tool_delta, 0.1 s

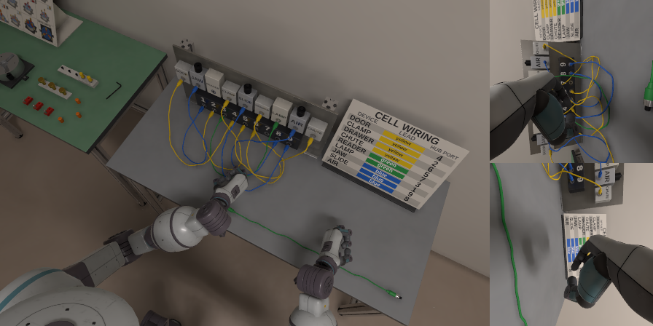R 358 1168 229, 77 64 6, 2 -11 99, 6, tips 24 40 133, 26 78 136, 9 55 93. L -74 1134 481, -38 60 71, -86 5 -50, 6, tips 24 -39 133, 27 -77 136, 9 -54 92. Base. Camera 1279, 0 91 42, 100 0 0

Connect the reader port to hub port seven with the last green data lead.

R479459532514497509501t500500500i500499500m500499500 L526513493487499490501t500500500i499500500m500500499 B500500500
